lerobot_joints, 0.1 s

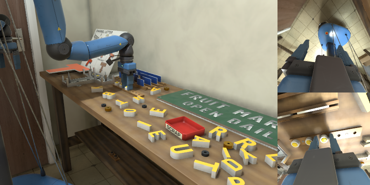R joints 27 0 98 0 -97 3, 398 -374 19, 0 0 -100, -50 -87 0, 37. L joints 6 -33 139 0 -106 0, 229 231 106, 0 0 -100, 10 -100 0, 94. Torso joints 743. Base. Camera -595 -892 360, 86 40 -32, 41 -91 -1
{"right_j1.pos": 26.5, "right_j2.pos": -0.3, "right_j3.pos": 97.6, "right_j4.pos": 0.1, "right_j5.pos": -97.4, "right_j6.pos": 3.3, "right_grip.pos": 39, "left_j1.pos": 5.7, "left_j2.pos": -32.7, "left_j3.pos": 138.9, "left_j4.pos": -0.1, "left_j5.pos": -106.4, "left_j6.pos": -0.2, "left_grip.pos": 100, "t1.pos": 742.7, "forward.pos": 0.0, "left.pos": 0.0, "turn_left.pos": 0.0}

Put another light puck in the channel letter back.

{"right_j1.pos": 26.5, "right_j2.pos": -0.3, "right_j3.pos": 97.5, "right_j4.pos": 0.1, "right_j5.pos": -97.4, "right_j6.pos": 3.3, "right_grip.pos": 0, "left_j1.pos": 5.7, "left_j2.pos": -32.7, "left_j3.pos": 138.9, "left_j4.pos": -0.1, "left_j5.pos": -106.4, "left_j6.pos": -0.2, "left_grip.pos": 100, "t1.pos": 742.7, "forward.pos": 0.2, "left.pos": 0.1, "turn_left.pos": 0.0}
